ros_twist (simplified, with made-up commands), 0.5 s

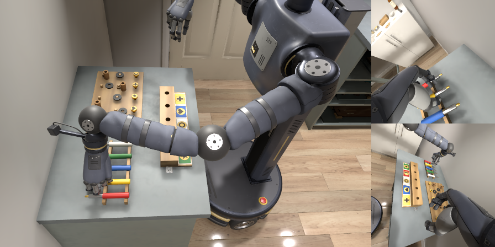R 348 -208 226, 0 0 -100, 69 73 0, 35, tips 15 22 124, 24 72 125, 6 72 125, -10 40 67, -21 39 60. L 693 259 54, 0 -24 -97, -14 -96 24, 30, tips 15 -25 124, 24 -69 125, 6 -69 125, -10 -40 66, -21 -39 60. Base. Camera 571 695 829, -19 -61 -77, -98 21 8

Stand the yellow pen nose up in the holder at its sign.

right_twist: {linear: {x: 0.000, y: 0.000, z: 0.000}, angular: {x: 0.00, y: 0.00, z: 0.00}}
right_gripper: {position: 0.036}
right_thumb: {thumb_x: 0.000, thumb_y: 0.000, thumb_z: 0.000}
right_index: {index_x: 0.000, index_y: 0.000, index_z: 0.000}
right_middle: {middle_x: 0.000, middle_y: 0.000, middle_z: 0.000}
right_ring: {ring_x: 0.000, ring_y: 0.000, ring_z: 0.000}
right_little: {little_x: 0.000, little_y: 0.000, little_z: 0.000}
left_twist: {linear: {x: 0.000, y: -0.002, z: -0.013}, angular: {x: 0.00, y: 0.01, z: 0.01}}
left_gripper: {position: 0.024}
left_thumb: {thumb_x: 0.000, thumb_y: -0.008, thumb_z: 0.000}
left_index: {index_x: 0.000, index_y: 0.008, index_z: 0.001}
left_middle: {middle_x: 0.000, middle_y: 0.008, middle_z: 0.000}
left_ring: {ring_x: 0.000, ring_y: 0.000, ring_z: 0.000}
left_little: {little_x: 0.000, little_y: 0.000, little_z: 0.000}
cmd_vel: {linear: {x: 0.000, y: 0.000}, angular: {z: 0.000}}
